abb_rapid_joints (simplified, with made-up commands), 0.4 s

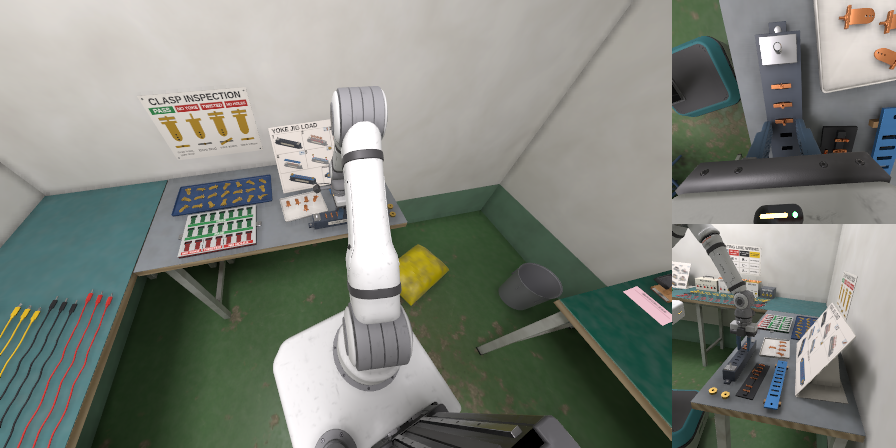R joints 19 44 103 0 33 83, 568 -179 58, 0 0 -100, 98 -22 0, 34. Torso joints 540. Camera -7 117 766, 57 -28 -77, -44 -90 0
MoveAbsJ [19.4,44.1,102.7,0.0,33.4,83.2], v10, fine, tool0;
g_MoveTo 33.6;
Set_torso [540.0];

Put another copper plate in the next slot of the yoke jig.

MoveAbsJ [19.2,41.9,102.6,0.0,35.8,82.5], v60, fine, tool0;
